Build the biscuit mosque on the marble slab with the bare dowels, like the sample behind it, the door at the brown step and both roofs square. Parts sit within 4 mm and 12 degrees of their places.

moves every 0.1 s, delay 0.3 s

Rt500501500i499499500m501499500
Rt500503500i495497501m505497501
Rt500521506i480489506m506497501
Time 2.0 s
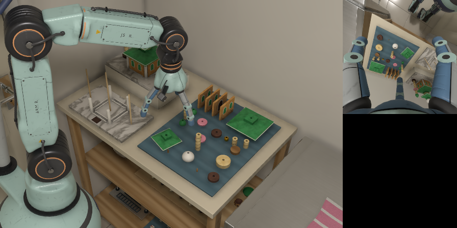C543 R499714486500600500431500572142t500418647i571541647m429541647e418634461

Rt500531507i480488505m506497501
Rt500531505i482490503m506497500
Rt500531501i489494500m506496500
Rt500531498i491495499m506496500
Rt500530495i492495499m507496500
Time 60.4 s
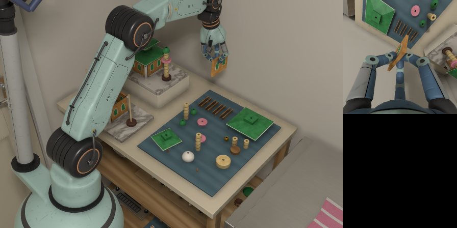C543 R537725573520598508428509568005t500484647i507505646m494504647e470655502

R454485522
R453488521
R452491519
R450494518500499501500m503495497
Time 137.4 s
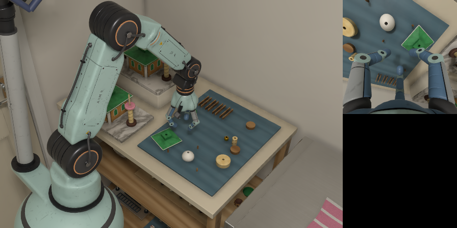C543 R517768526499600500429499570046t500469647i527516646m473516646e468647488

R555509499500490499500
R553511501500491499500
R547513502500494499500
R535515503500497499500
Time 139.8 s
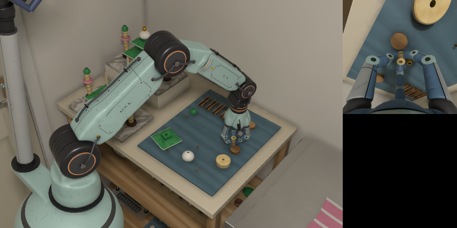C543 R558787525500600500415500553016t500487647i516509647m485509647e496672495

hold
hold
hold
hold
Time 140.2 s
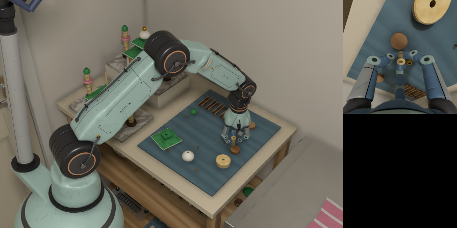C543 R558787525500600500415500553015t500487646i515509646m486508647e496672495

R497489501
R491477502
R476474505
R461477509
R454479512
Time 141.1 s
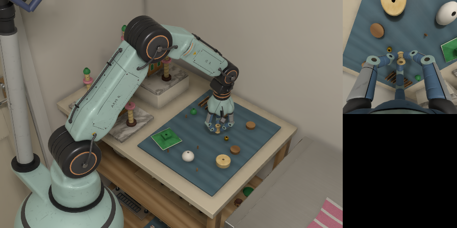C543 R538773531501600500415501553015t500487646i515508646m486508647e481657494

R454481512
R454480512
R453480512
R454481512
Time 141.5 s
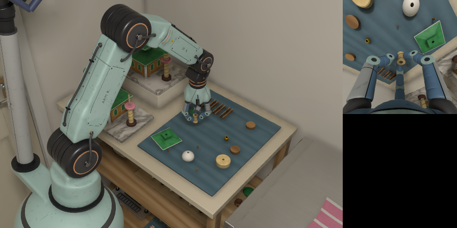C543 R517765536501600500415501553015t500487646i515508646m486508647e467648491

R454480513
R454480513
R454480512
R454480513
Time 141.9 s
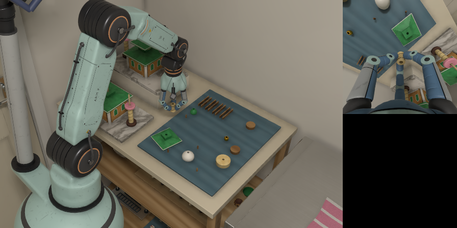C543 R497756541501600500415501553015t500487646i515508646m486508647e455642486

R454481513
R456483513
R460487512
R469494509
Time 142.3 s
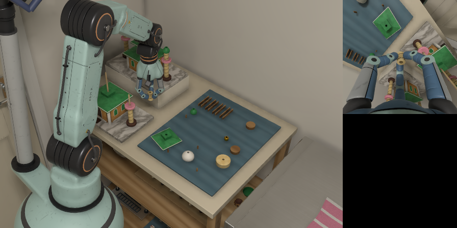C543 R477747547501600500415501553015t500487646i515508646m486508647e447638481

R477500507
R488502504
hold
R500500500500500501500
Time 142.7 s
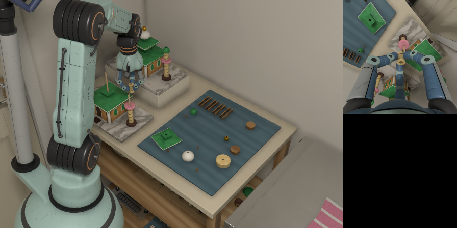C543 R463744551501600499415501553015t500487646i515508646m486508647e444637479

hold
R500501500
R501506500501500501500
R502510499
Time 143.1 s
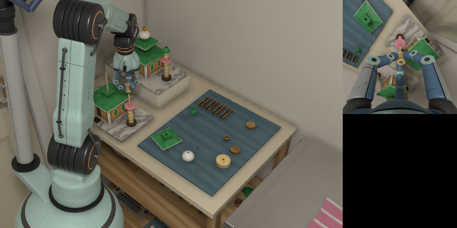C543 R462744551500600499415500553015t500487646i515508646m486508647e444637480

R502511499
R500512500
R499516500
R500521500
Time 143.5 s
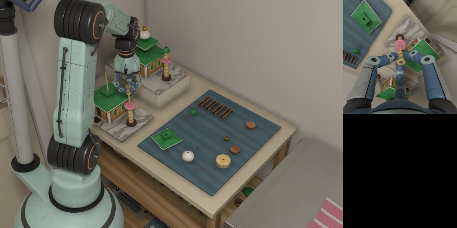C543 R462748551499600500415499553015t500487646i515508646m486508647e445638481

R500523500
R500522499
R500515499
R500508500
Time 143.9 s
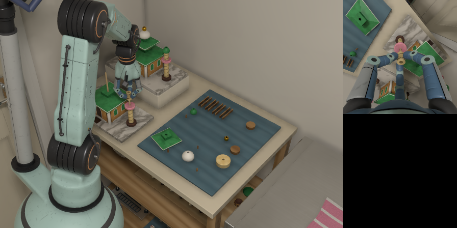C543 R462756551499600500415499553015t500487646i515508646m486508647e446639486

Rt500501500m503497498
hold
hold
Rt500501499i499500499m502499499
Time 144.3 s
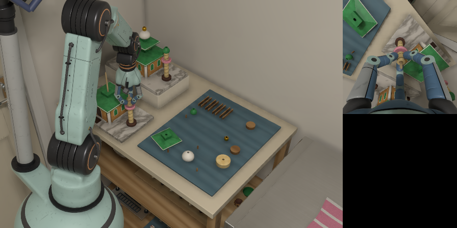C543 R462761551499600500415499553015t500487646i515509646m486508647e447641489

Ri499500500m500501500
Rt500498500i502501500m498502500
R501498500t500496500i504502500m496502500
R505493497500499500500t500487500i510505500m491505500
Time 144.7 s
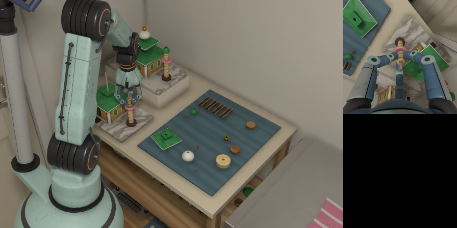C543 R462761551499600500415499553016t500486646i515509646m485508646e447640489

R513490494500497500500t500484500i512507500m489506500
R527497492500492500500i508505500
R540507492500488500500m495503500
R546514498500487500500
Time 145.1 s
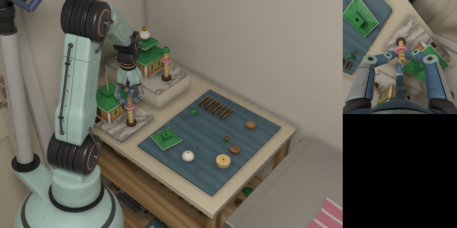C543 R465758550499600500414499551035t500475647i523513646m478513646e447640486

R546516504500486499500
R545516509500484499500
R544516513500484499500
R543517517500484499500
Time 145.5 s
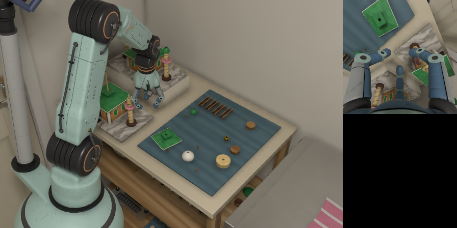C543 R483763548498600500406498533046t500469647i527516646m473515647e454643491

R542518520500484499500
R541518523500484499500
R539517524500485499500
R535517524501487499500
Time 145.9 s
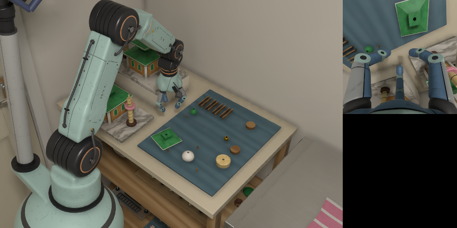C543 R502770555498600500400498509046t500469647i527516646m473515647e465652501

R529516523501489499500
R523515519501493499500
R515513514500496499500
R507508507
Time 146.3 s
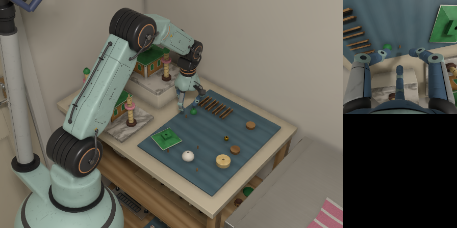C543 R518777565498600500401498489046t500469647i527516646m473515647e475664511

hold
hold
hold
R500511501t500505500i496498500m504498500
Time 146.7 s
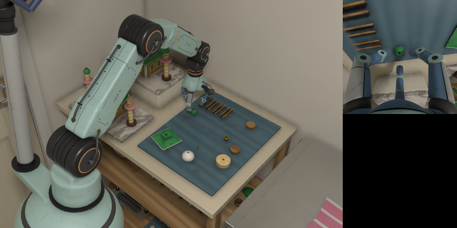C543 R522781569499600499401499485046t500469647i527516646m473515647e478669514

R500522501
R500523500t500505500m504498500
R501517500t500505500i496498500m504498500
R500509499t500505500i496498500m504498500
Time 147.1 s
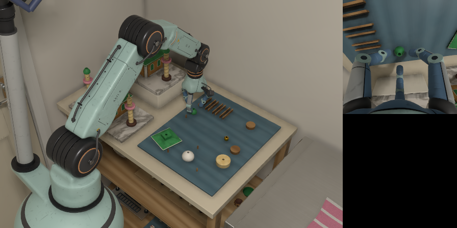C543 R522786569499600499401499485040t500472647i525514646m475514647e479672515

R500503500t500505500i497498500m504498500
Rt500505500i496498500m504497500
R500501500500500500500t500505500i497498500m504497500
Rt500505500i496498500m504497500
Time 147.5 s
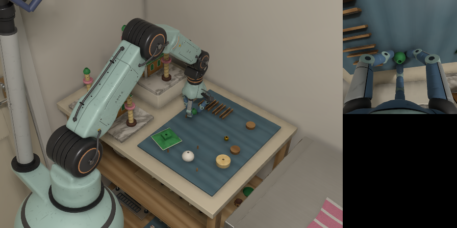C543 R522790569499600500401499486031t500478647i521512646m480512647e480674517

Rt500503500i499499500m504497500
R499502500t500503499i497498499m503498499
R499502500t500503498i496497498m504498498
hold
hold
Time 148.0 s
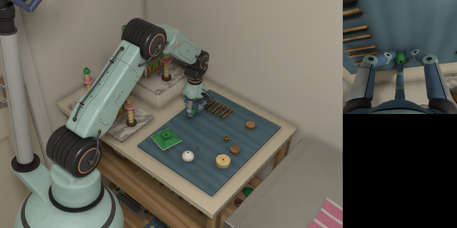C543 R522790569500600500401500486024t500481647i518511647m483510647e480674516

hold
R494486498
R486471495
R477463492
R469462489
R465464487
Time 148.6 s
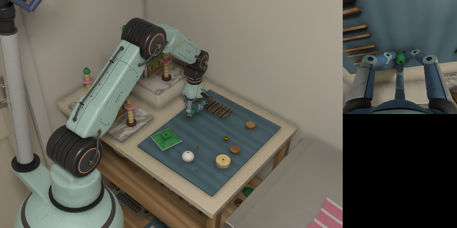C543 R521786568500600500401500486024t500481646i518511646m483510646e477669514

R463465487
R462466487
R461468487
R458470487
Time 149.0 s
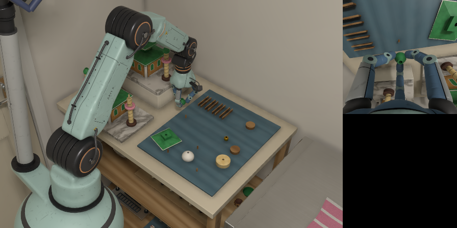C543 R507770563500600500401500486024t500481646i518511646m483510646e466655505

R458472488
R457474488
R455477488
R455482489
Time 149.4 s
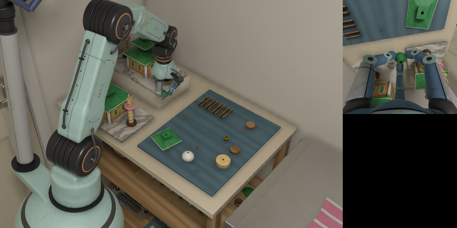C543 R489756558500600500401500486024t500481646i518511646m483510646e454644494

R459487491
R467496494
R476503496
R487504498
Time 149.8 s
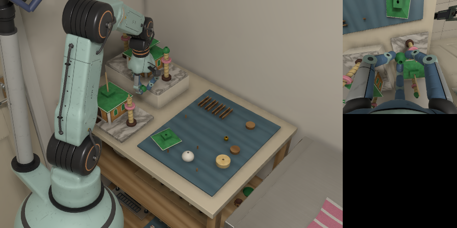C543 R470747553500600500401500486024t500481646i518511646m483510646e446639483

hold
hold
hold
R501506501
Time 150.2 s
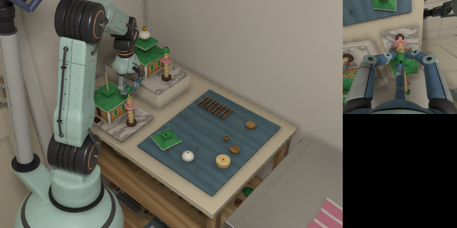C543 R461748552500600500401500486024t500481646i518511646m483510646e444638482

R501511500
R501512500
R501511500501500500500
R500510500
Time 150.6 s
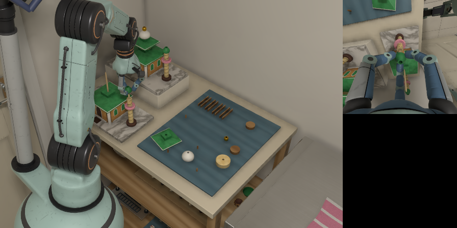C543 R462749552500600499401499486024t500481646i518511646m483510646e445638483

R500510500
R500508500
R500506500
hold
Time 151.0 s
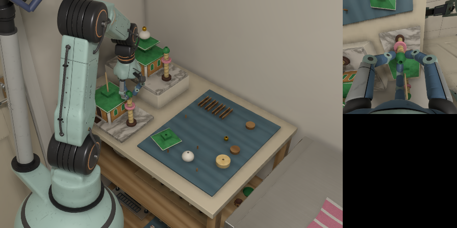C543 R462754552499600500401499485024t500481646i518511646m483510646e446639486

hold
Ri496498498m503497498
hold
hold
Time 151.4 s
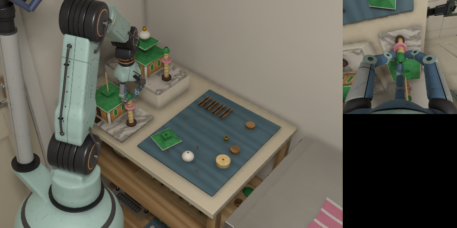C543 R462756552500600500401500486023t500481646i518511646m483510646e446640486

hold
hold
hold
hold
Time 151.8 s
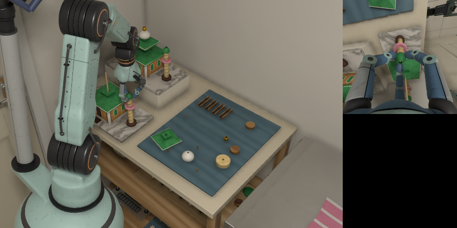C543 R462756552500600500401500486023t500481646i518511646m482509646e446640486

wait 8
Ri498497499m504499499
hold
Ri498498499
Rt500501500i499499500m501499500
Rt500499500i500501500m499500500
R500500500t500497500i502502500m497501500
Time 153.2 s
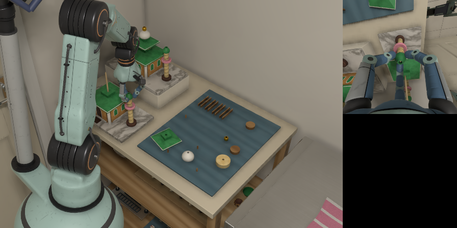C543 R462756552500600500401500486024t500481646i518510646m483510646e446640486

R500499500t500495500i504503500m495502500
R504489498t500485500i512507500m487507500
R511478496500501500500t500478500i518510500m482510500
R525482489500503500500i514508500m485509500
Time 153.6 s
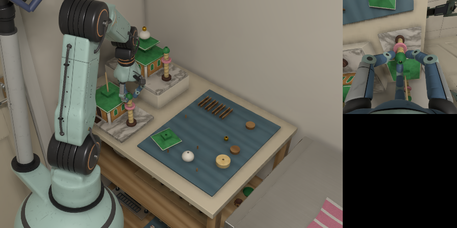C543 R462756552500600500401500486029t500478647i520512646m480511646e446639486

R539494482500504500500
R546507478500505500500t500497500
R547514477500505500500
R546517476499505499500i501500500
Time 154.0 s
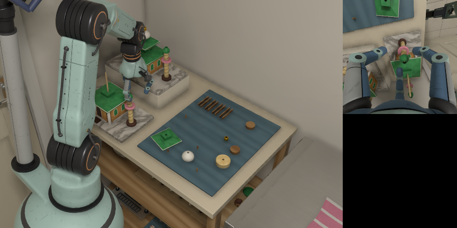C543 R472750547499600501401499489068t500457647i536521646m464521647e446638481

R546519476499506499500
R546520476500507499500
R546521476500507499500
R545521475499506499500
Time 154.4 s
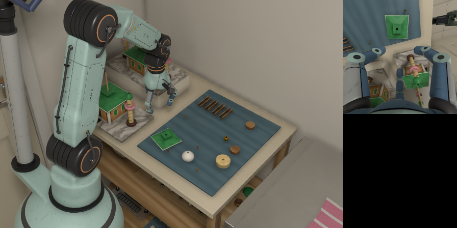C543 R492757536499600500400499497070t500456647i537521646m462521647e453640482

R544521475499506499500
R544521475500506499500
R544521474500506499500
R544520473499506499500
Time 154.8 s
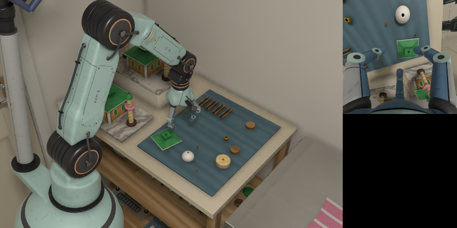C543 R511765525499600500400499507070t500456647i537521646m462521647e463644485

R543519472499506499500
R541518472500505499500
R538516473500504499500
R530515477
